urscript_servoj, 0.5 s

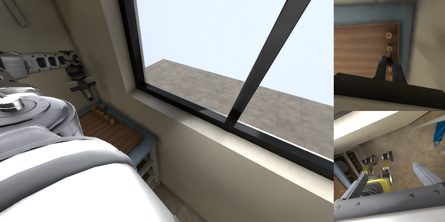R joints -3 131 43 130 -37 86 -124, 248 -206 407, 0 0 -100, 0 -100 0, 110. L joints 76 104 -95 65 -79 74 41, 196 712 143, 0 0 -100, 99 -15 0, 14. Torso joints 460. Base. Head 43 44. Camera 100 56 538, 53 49 -69, 68 -73 0
servoj([-0.0603, 2.2841, 0.7456, 2.2716, -0.6394, 1.5070, -2.1645]) # right
rq_move(0) # right
servoj([1.3286, 1.8190, -1.6650, 1.1402, -1.3742, 1.2987, 0.7076]) # left
rq_move(222) # left
set_torso([0.460])
set_base([0.000, 0.000, 0.0000])
set_head([0.7508, 0.7601])

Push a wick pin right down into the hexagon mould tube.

servoj([-0.0610, 2.2806, 0.7422, 2.2792, -0.6444, 1.5014, -2.1621]) # right
servoj([1.4266, 1.9163, -1.4978, 1.2781, -1.5065, 1.5244, 0.7781]) # left
rq_move(240) # left
set_torso([0.462])
set_base([0.000, 0.000, -0.0001])
